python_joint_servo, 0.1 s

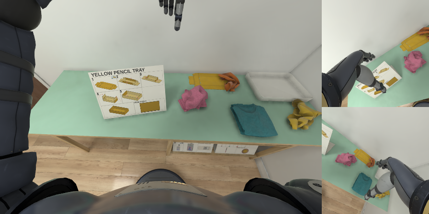R joints 31 120 2 105 118 -79 15, 377 -435 571, 0 0 -100, 100 0 0, 96, tips 15 -12 123, 21 106 124, 4 106 125, -13 107 122, -28 104 102. L joints 117 8 -77 79 -102 99 -111, 540 -46 545, 0 0 -100, -100 0 0, 96, tips 15 12 123, 21 -106 124, 4 -106 125, -13 -107 122, -28 -104 102. Torso joints 753. Base. Head 0 55. Camera 124 -2 674, 57 0 -82, 0 -100 0
right.servo_j([0.549, 2.099, 0.043, 1.841, 2.068, -1.378, 0.260])
right.gripper.move(0.096)
right.move_thumb(0.015, -0.012, 0.123)
right.move_index(0.021, 0.106, 0.124)
right.move_middle(0.004, 0.106, 0.125)
right.move_ring(-0.013, 0.107, 0.122)
right.move_little(-0.028, 0.104, 0.102)
left.servo_j([2.044, 0.136, -1.345, 1.384, -1.778, 1.736, -1.931])
left.gripper.move(0.096)
left.move_thumb(0.015, 0.012, 0.123)
left.move_index(0.021, -0.106, 0.124)
left.move_middle(0.004, -0.106, 0.125)
left.move_ring(-0.013, -0.107, 0.122)
left.move_little(-0.028, -0.104, 0.102)
torso.move(0.753)
base.move(0.000, 0.000, 0.000)
head.move(0.000, 0.960)

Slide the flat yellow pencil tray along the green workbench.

right.servo_j([0.555, 2.103, 0.045, 1.848, 2.071, -1.380, 0.265])
left.servo_j([2.046, 0.146, -1.341, 1.398, -1.776, 1.739, -1.925])
base.move(0.007, 0.000, -0.022)
head.move(-0.002, 0.959)
